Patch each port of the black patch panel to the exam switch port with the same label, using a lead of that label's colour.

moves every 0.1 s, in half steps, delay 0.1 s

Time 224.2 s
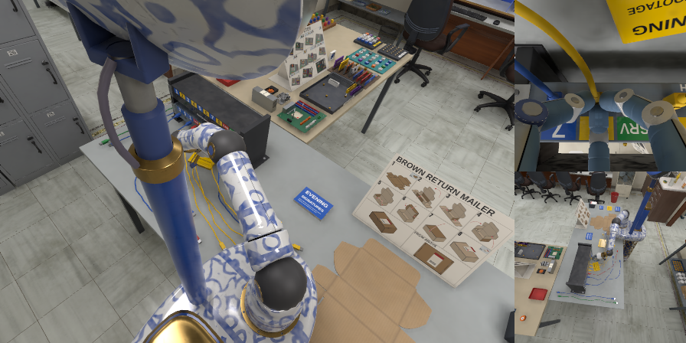C550 R479714455549569553459465584003t500486646i509502646m495501645e493625372

R500502496t500497500i505505500m491507501
R488498486t500495501i507506501m489508502
R475490473500504500500t500494501i508506501
R464480460500510500500t500497501i505504501m495503501
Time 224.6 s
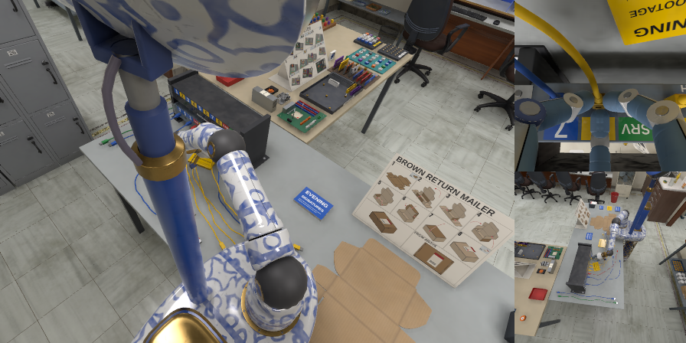C550 R478714454550569553459465584012t500484646i512506646m489506645e492624372

R460468458500518500500i502502500
R459458456498526501500
R474458450498534501500
R495464442498538501500
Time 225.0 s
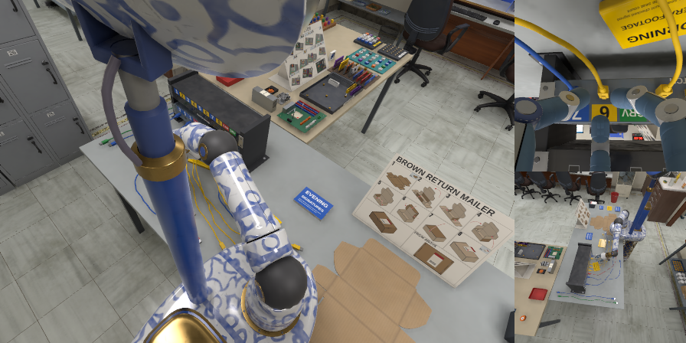C550 R470708444556569546470465589022t500481647i517510647m484509646e487622368

R531476437501544502500
R562490432501548502500e519468497
R583500429498548501500e532462502
R594504425498550501500e545458504
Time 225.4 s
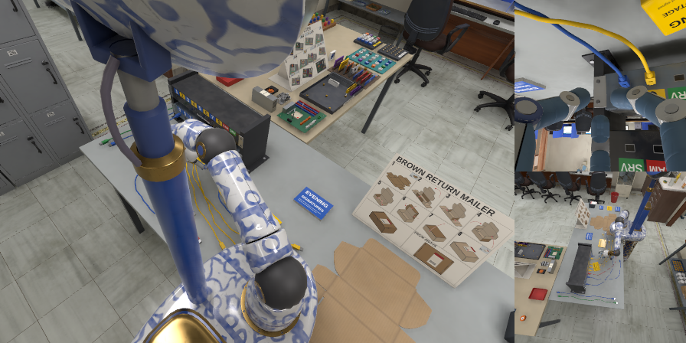C550 R475702430566570527499464593022t500481647i517510647m484509646e487618367

R600506424498552501500e552460505
R600506424499552503500e555460503
R602506423499552503500e559460501
R602506423499552503500e561464500
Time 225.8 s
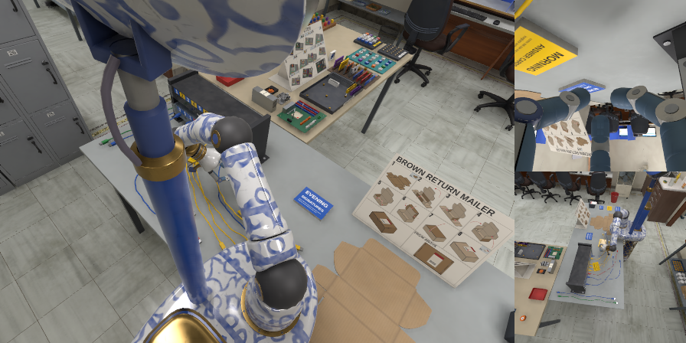C550 R496703413571571502533465587022t500481647i517510647m484509646e497608367

R602506423498552501500e562466498
R603506425498552501500
R602506423499550503500
R602506423499550503500
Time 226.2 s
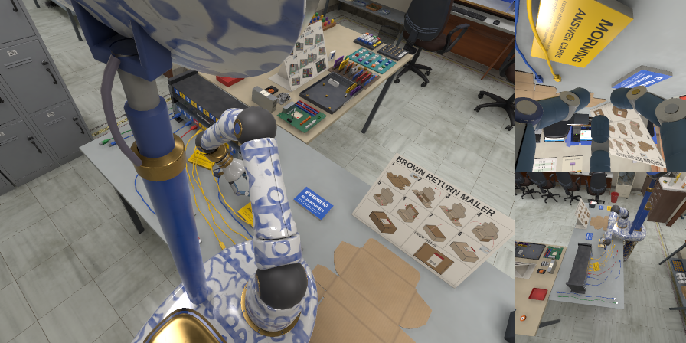C550 R517705396565572476563465569022t500481647i517510647m484509646e510600366

R602504423501552502500
R602504423501552502500e565472482
R605506419501552502500
R605506419501552502500
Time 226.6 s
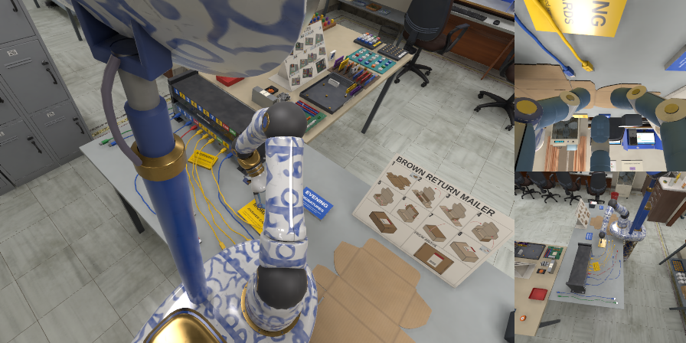C550 R539706379551573454585466541022t500481647i517510647m484509646e525594363

R607506419501552502500
R603504420500550500500e572488474
R601504421500550500500e567492473
R598504423503548501500
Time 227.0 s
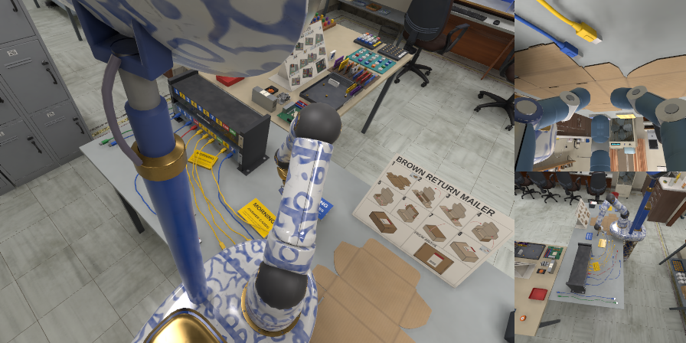C550 R560707361529574439594467505022t500481647i517510647m484509646e542590358

R592504429502544499500
R580502437502538499500
R556502456500526500500e558504473
R534502474500516500500
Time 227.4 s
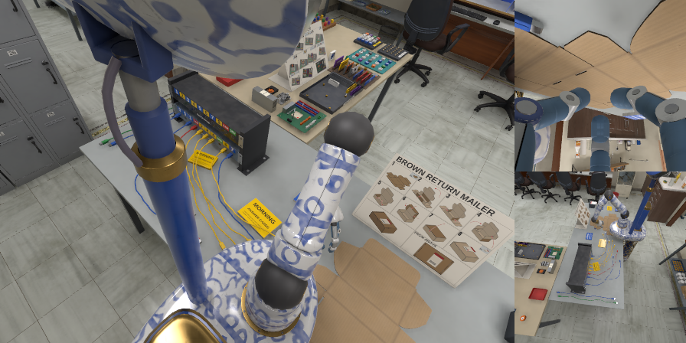C550 R579708345507575434591467473022t500481647i517510647m484509646e557590351

R516500487
hold
hold
hold
